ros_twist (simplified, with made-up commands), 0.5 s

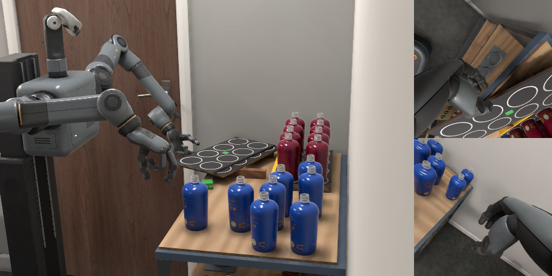R 519 -409 282, 0 0 -100, 100 0 0, 40, tips 17 18 124, 26 75 125, 6 75 124, -13 40 67. L 402 488 59, 95 -30 -10, 10 -3 99, 28, tips 17 -24 123, 25 -69 125, 6 -69 124, -13 -40 67. Base. Camera 960 -1728 803, -21 93 -29, 98 22 -3

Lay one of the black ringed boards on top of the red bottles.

right_twist: {linear: {x: 0.000, y: 0.000, z: 0.000}, angular: {x: 0.00, y: 0.00, z: 0.00}}
right_gripper: {position: 0.040}
right_thumb: {thumb_x: 0.000, thumb_y: 0.000, thumb_z: 0.000}
right_index: {index_x: 0.000, index_y: 0.000, index_z: 0.000}
right_middle: {middle_x: 0.000, middle_y: 0.000, middle_z: 0.000}
right_ring: {ring_x: 0.000, ring_y: 0.000, ring_z: 0.000}
left_twist: {linear: {x: 0.045, y: -0.013, z: -0.003}, angular: {x: -0.02, y: -0.09, z: -0.02}}
left_gripper: {position: 0.023}
left_thumb: {thumb_x: 0.000, thumb_y: -0.006, thumb_z: 0.000}
left_index: {index_x: 0.000, index_y: 0.006, index_z: 0.000}
left_middle: {middle_x: 0.000, middle_y: 0.001, middle_z: 0.000}
left_ring: {ring_x: 0.000, ring_y: 0.000, ring_z: 0.000}
cmd_vel: {linear: {x: 0.000, y: 0.000}, angular: {z: 0.000}}
